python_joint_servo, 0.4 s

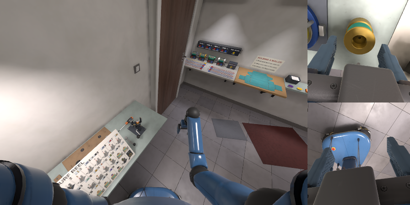R joints 1 14 101 0 -115 -1, 507 -224 233, 0 0 -100, 0 -100 0, 94. L joints 92 -4 96 0 -92 -37, 66 546 84, 0 0 -100, 82 -57 0, 74. Torso joints 835. Base. Camera 110 2 962, 69 2 -72, 2 -100 0
right.servo_j([0.020, 0.245, 1.761, 0.000, -2.007, -0.020])
right.gripper.move(0.094)
left.servo_j([1.613, -0.069, 1.670, -0.001, -1.598, -0.653])
left.gripper.move(0.074)
torso.move(0.835)
base.move(0.000, 0.000, 0.000)

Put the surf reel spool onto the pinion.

left.servo_j([1.612, -0.070, 1.633, -0.001, -1.561, -0.652])
